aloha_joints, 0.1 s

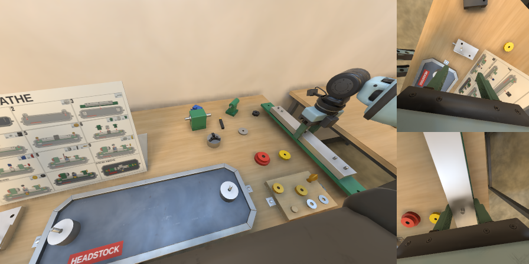R joints 130 80 -105 100 92 -87 18, 455 -497 56, 0 2 -100, 3 -100 -2, 48. L joints 139 88 -88 118 103 -110 -37, 364 451 192, 1 0 -100, 94 35 1, 65. Torso joints 397. Base. Head -13 46. Camera 197 -19 441, 67 -15 -72, -22 -98 0
[2.434, 1.530, -1.532, 2.064, 1.793, -1.920, -0.640, 0.59, 2.269, 1.388, -1.829, 1.738, 1.614, -1.510, 0.317, 0.44, 0.397, 0.000, 0.000, 0.000, -0.219, 0.808]

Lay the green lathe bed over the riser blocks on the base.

[2.432, 1.535, -1.533, 2.065, 1.791, -1.918, -0.644, 0.59, 2.315, 1.383, -1.787, 1.766, 1.633, -1.586, 0.390, 0.35, 0.397, 0.000, 0.000, 0.000, -0.219, 0.808]
